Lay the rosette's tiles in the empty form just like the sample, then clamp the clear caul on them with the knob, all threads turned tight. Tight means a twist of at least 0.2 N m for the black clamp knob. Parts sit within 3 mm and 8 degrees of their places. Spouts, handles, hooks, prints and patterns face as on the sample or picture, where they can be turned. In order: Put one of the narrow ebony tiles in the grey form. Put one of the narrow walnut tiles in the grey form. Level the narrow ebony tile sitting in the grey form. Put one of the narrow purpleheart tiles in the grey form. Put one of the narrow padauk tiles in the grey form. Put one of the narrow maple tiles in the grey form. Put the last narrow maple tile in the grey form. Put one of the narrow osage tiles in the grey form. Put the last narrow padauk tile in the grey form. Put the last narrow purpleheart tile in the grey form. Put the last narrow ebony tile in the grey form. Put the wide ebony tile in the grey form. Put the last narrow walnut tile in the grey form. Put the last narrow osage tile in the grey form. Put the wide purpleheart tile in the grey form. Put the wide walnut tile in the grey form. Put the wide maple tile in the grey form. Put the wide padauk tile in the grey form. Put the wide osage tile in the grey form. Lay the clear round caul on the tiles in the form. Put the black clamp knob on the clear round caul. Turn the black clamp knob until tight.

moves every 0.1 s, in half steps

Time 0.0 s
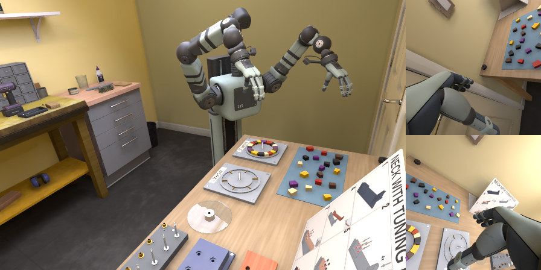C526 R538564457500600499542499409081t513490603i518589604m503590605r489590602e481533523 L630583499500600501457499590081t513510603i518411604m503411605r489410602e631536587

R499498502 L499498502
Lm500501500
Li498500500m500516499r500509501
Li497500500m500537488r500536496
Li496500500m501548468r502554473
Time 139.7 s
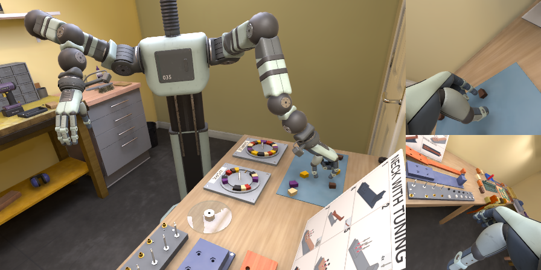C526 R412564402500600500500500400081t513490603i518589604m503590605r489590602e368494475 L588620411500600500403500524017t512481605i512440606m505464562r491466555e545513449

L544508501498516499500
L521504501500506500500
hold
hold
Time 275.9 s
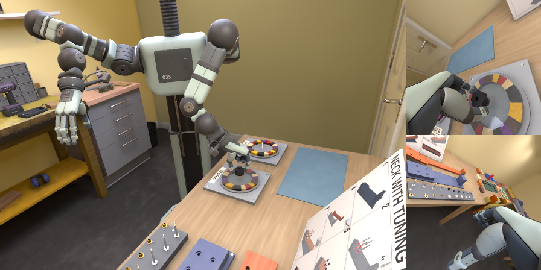C526 R412564402500600500500500400081t513490603i518589604m503590605r489590602e368494475 L522619425500600500400500492016t513481604i512442605m505463560r492466554e515514445

L504498501498570499500m500500497
L504498501500572500500i501508498m500500497r500500498
L504500501500572500500i501509498r500500498
L504500501500570500500m500500497r500500498
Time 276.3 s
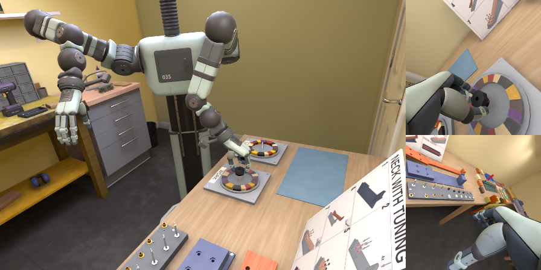C526 R412564402500600500500500400081t513490603i518589604m503590605r489590602e368494475 L522619425500600500410500543016t513481605i512442605m505463557r492466551e514509446

L504498501498570499500t500490498r500500498
L502498501497570501500i502510498m500500497r500500498
L502500501499570502500t500489497r500500498
L502498501500570500500t500489497i502511497r500499498
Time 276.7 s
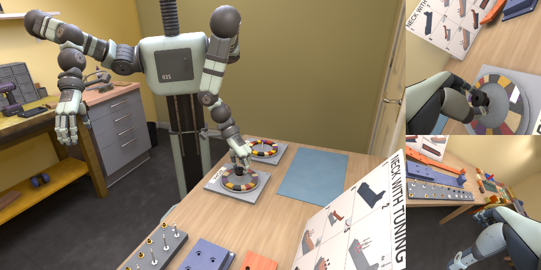C526 R412564402500600500500500400081t513490603i518589604m503590605r489590602e368494475 L522619425500600500443500582015t513480604i513442605m505463554r492466549e518506447

L502498501500572500500i501512497m500499498
L500500500500570500500e578484509
L500500500499566502500t500489498i502513497r500499499e580486515
L499498502497566501500t500487497
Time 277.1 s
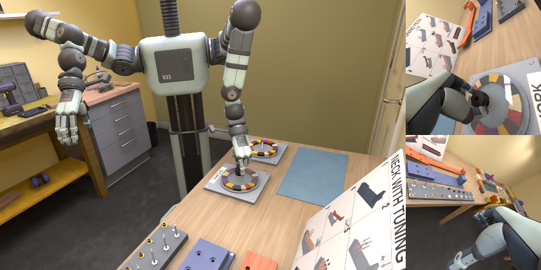C526 R412564402500600500500500400081t513490603i518589604m503590605r489590602e368494475 L523619425500600500489500599016t513480604i512442605m505462552r492465548e532502449

L499498502498566499500i502514497
L500498500500568500500i502514496r499499499
L498498499500570500500
L497498501497572501500
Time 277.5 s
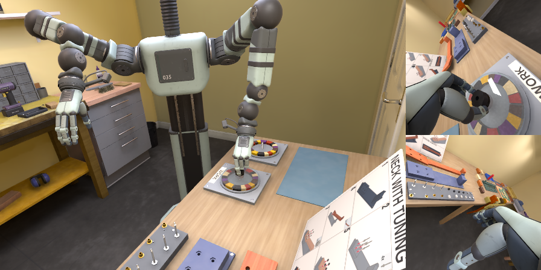C526 R412564402500600499500499400081t513490603i518589604m503590605r489590602e368494475 L522619424500600500537500593015t513480604i513442605m505462552r491464547e547503453

L497498501497574501500
L497498501500574500500
L497498501500574500500
L499498504500572500500
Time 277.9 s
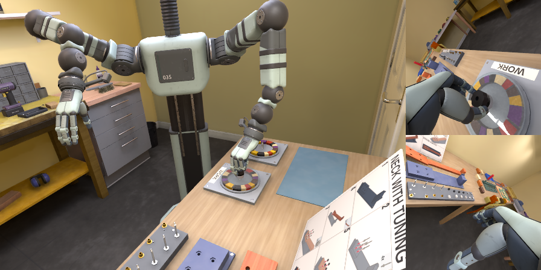C526 R412564402500600500500500400081t513490603i518589604m503590605r489590602e368494475 L522619424500600500579500561015t513480604i513442605m505462552r491464547e552505454

L499498504498572499500
L499498504498570499500
L499498504500568500500
L499498504500560500500
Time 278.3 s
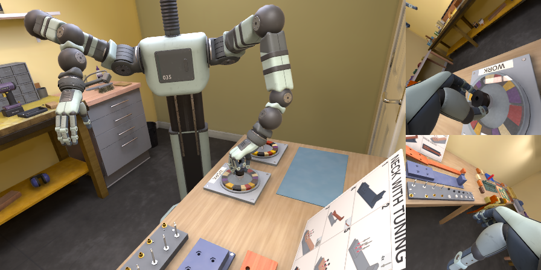C526 R412564402500600500500500400081t513490603i518589604m503590605r489590602e368494475 L522619424500600499599500515015t513480604i512442605m505462552r491464547e549508451

L500498504500544500500
L500498504500526500500
hold
L500498504500502500500
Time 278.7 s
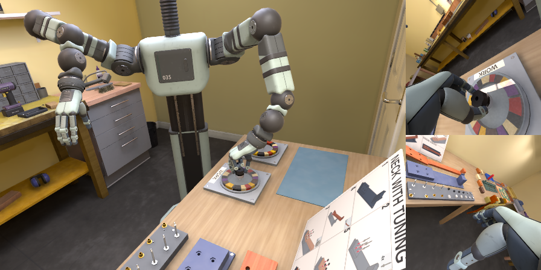C526 R412564402500600500500500400081t513490603i518589604m503590605r489590602e368494475 L522619424500600499600500498015t512480604i512442605m505462552r491464547e546510450

hold
hold
L500498504501506498500t501493498i501508498
Lt500499500i500501500
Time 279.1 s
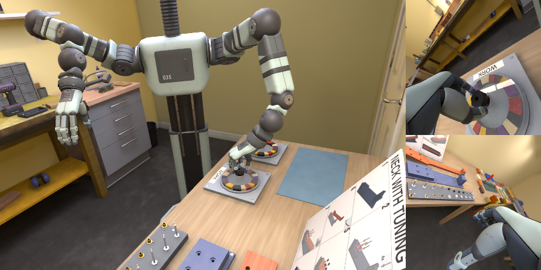C526 R412564402500600500500500400081t513490603i518589604m503590605r489590602e368494475 L522619424500600500600500496016t512480604i512441605m505462552r491464547e546510450

L500498504500490500500t500501500i500499500
L501498503500468500500
L501498503500438500500t500501500i500499500
L501498503499412502500t501501500
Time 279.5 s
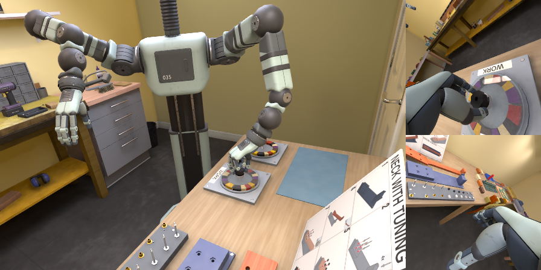C526 R412564402500600500500500400081t513490603i518589604m503590605r489590602e368494475 L522619424500600500596500528019t511482604i512439605m505462552r491464547e548508451

L502498501499400502500t501504500i500497500
L502498501500396500500i501496500
L502498501500396500500i500497500
L502498501500398500500t500501500i500499500m500501504r500501503
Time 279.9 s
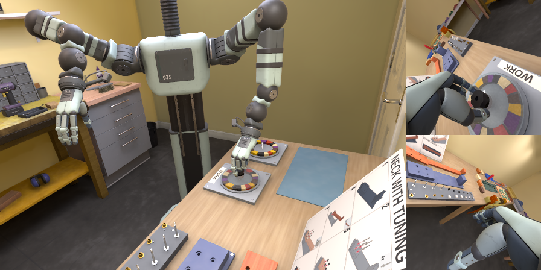C526 R412564402500600500500500400081t513490603i518589604m503590605r489590602e368494475 L522619425500600500551500586024t512485604i512436605m505462552r491464547e551504454

L501498503500412500500m500502506r500501504
L499498502500426500500m500502506r501501504
L501500503500434500500m500500505r501501505e430494481
L501500503500436500500m500499504r500501504
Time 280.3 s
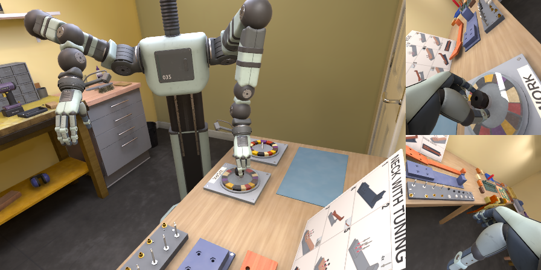C526 R412564402500600500500500400081t513490603i518589604m503590605r489590602e368494475 L522619425500600500499500600023t512485604i512436605m505464559r492465552e540502451

L501500503500436500500m500499503r500501504
L501498503500434500500
L503498503500428500500m500500501
L503498503501418498500r500500501
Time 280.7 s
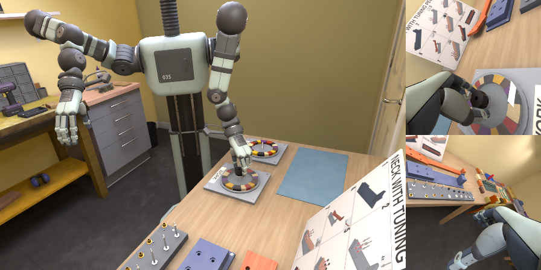C526 R412564402500600500500500400081t513490603i518589604m503590605r489590602e368494475 L522619425499600501452499588023t512485604i512436605m505464562r492466555e522504448

L503500503501408498500
L504498501501400498500
L503498503500396500500
L501498503500396500500
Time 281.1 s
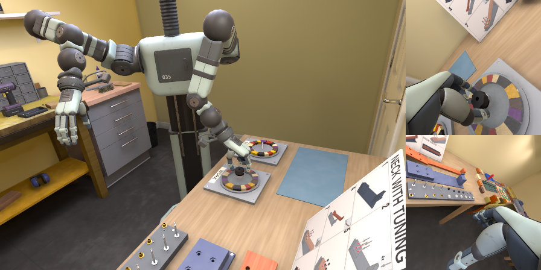C526 R412564402500600499500499400081t513490603i518589604m503590605r489590602e368494475 L522618425500600500409500542023t512485604i512436605m505464562r492466556e513508447

L502500505500396500500
L500500504500398500500
L500500504502408501500
L501498503502430501500
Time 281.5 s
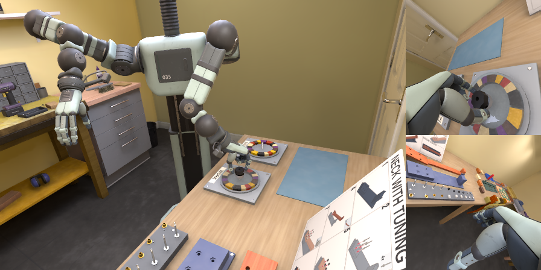C526 R412564402500600500500500400081t513490603i518589604m503590605r489590602e368494475 L522619425500600500407500464023t512485604i512436605m505464562r492466556e514515445

L503498503500456500500
L500498504500480500500
L500500504
hold
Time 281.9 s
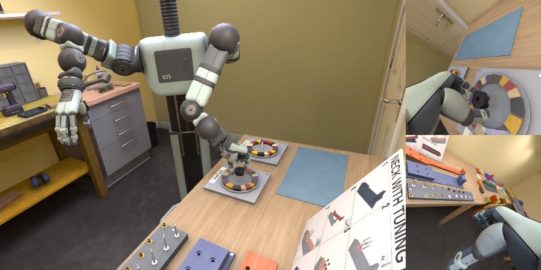C526 R412564402500600499500499400081t513490603i518589604m503590605r489590602e368494475 L522619425500600500413500451023t512485604i512436605m505464562r492466556e516517444

hold
L504500501500506500500t500498500i500502500
L504500501500510500500t500495500i500505500
L502498501500512500500
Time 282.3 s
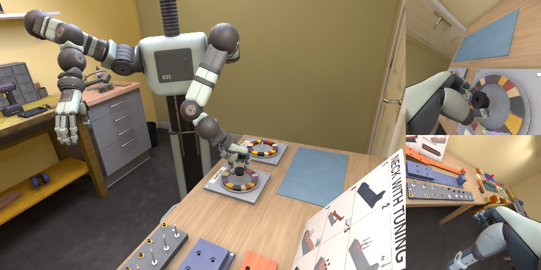C526 R412564402500600500500500400081t513490603i518589604m503590605r489590602e368494475 L522619425500600500410500455020t512483604i512439605m505464562r492466556e515517444

L501498503500514500500t500496500i500505500
L503500503500518500500t500501500i500505500
L503500503500526500500i500505500
L504500501499544502500t501496499i501503499
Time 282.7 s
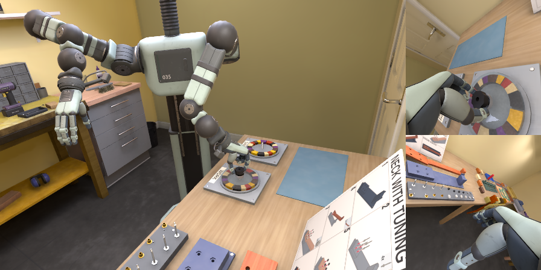C526 R412564402500600500500500400081t513490603i518589604m503590605r489590602e368494475 L522619425500600500404500471018t512484604i512442606m505464562r492466556e514515445

L504500501497560501500t501490498i501507498m500500498r500500498
L502498501498568499500t500492499i501506498m500500497
L501498503500570500500r500500497
L504498501500570500500m500500497
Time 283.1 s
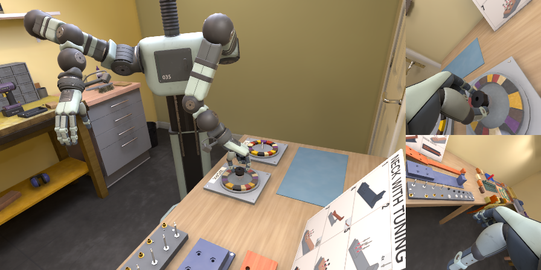C526 R412564402500600500500500400081t513490603i518589604m503590605r489590602e368494475 L522619425500600500402500521016t513482604i512442605m505464559r492466553e512510446

L504498501500570500500t499495499m500500497r500500498
L504498501498570499500t499494499r500500498e509486503
L504500501498570499500
L502500501499570502500t499493499i501507499m500499498r500500498
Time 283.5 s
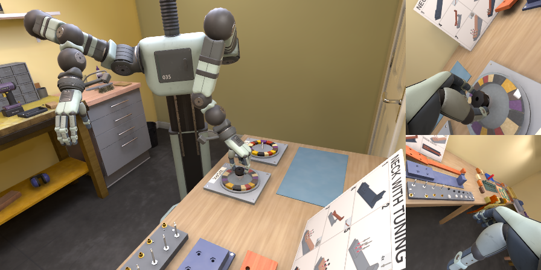C526 R412564402500600500500500400081t513490603i518589604m503590605r489590602e368494475 L522619425500600500426500567016t513482604i512442605m506463557r492466551e513507447

L502498501499572502500t499492498i501508498r500500498
L502498501498572499500t500491498i502510498m500500498
L501500503500570500500t499495499i501507499m500500498r500499498
L501500503500568500500t499494499i501508498
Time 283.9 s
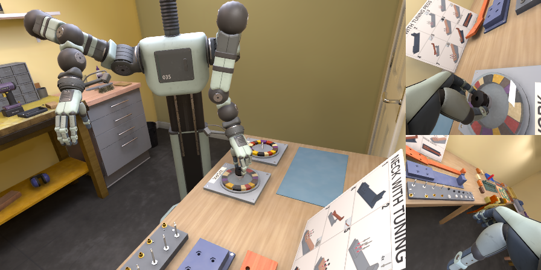C526 R412564402500600500500500400081t513490603i518589604m503590605r489590602e368494475 L522619425500600500468500595016t513481604i512441605m506463554r492466549e522504448

L501500503499566502500t499492498i501511497e583486511
L502498501500566500500t499493499i501510498r500499499
L500498500500566500500t499492499i502511498
L500498500500568500500t499490498i502512497r500499499
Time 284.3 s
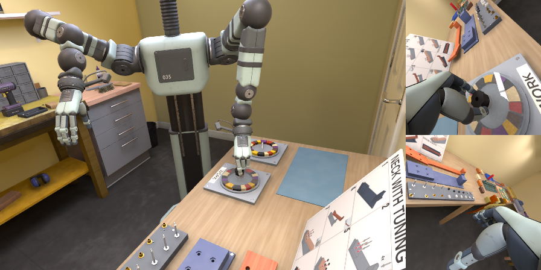C526 R412564402500600500500500400081t513490603i518589604m503590605r489590602e368494475 L522619424500600500515499599016t513481604i512442605m506463553r492464548e539502451

L500498500497572501500t500488497i503513496m500499499
L499498502497574501500t500487497i502515496
L499498502500572500500i502514496
L499498502500572500500
